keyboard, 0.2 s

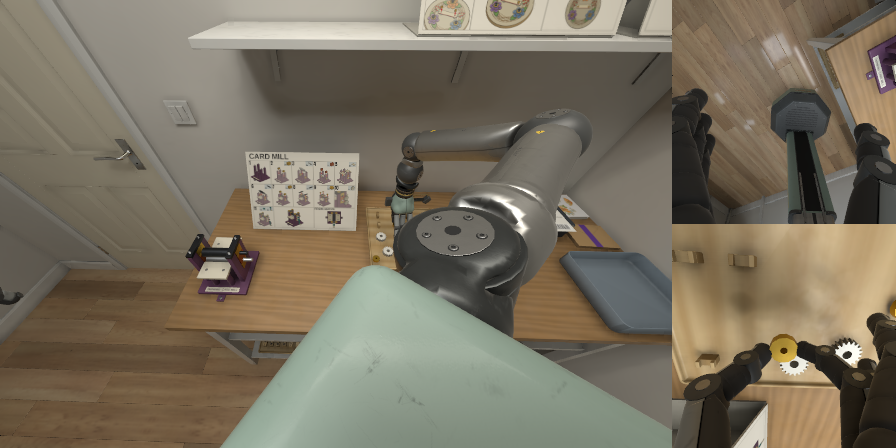R 227 630 566, 2 100 -2, 11 -2 -99, 20, tips 0 -20 145, 23 78 145, 0 18 147, -23 78 145. L -551 330 85, 0 100 0, 59 0 81, 126, tips 0 76 145, 23 -74 147, 0 -74 147, -23 -74 147. Base. Head -54 48. Camera 703, 0 75 67, 100 0 0

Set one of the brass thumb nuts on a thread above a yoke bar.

R> a56 r3 s9 q10 x15
